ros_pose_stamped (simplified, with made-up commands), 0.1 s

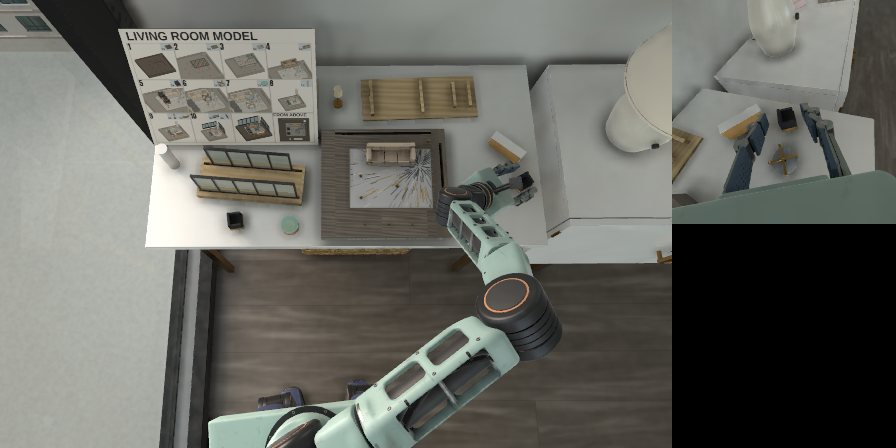R 529 -539 70, 32 -76 -56, -92 -40 1, 58. Base. Camera 172 -62 1172, 27 -3 -96, -12 -99 0
pose: {position: {x: 0.5293, y: -0.5393, z: 0.0702}, orientation: {x: 0.740, y: -0.484, z: 0.388, w: 0.260}}
gripper: {position: 0.0582}
base: {forward: 0.0000, left: 0.0000, turn_left: 0.000}

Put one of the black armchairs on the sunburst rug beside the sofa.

pose: {position: {x: 0.5292, y: -0.5396, z: 0.0695}, orientation: {x: 0.740, y: -0.484, z: 0.388, w: 0.260}}
base: {forward: 0.0000, left: -0.0001, turn_left: 0.000}
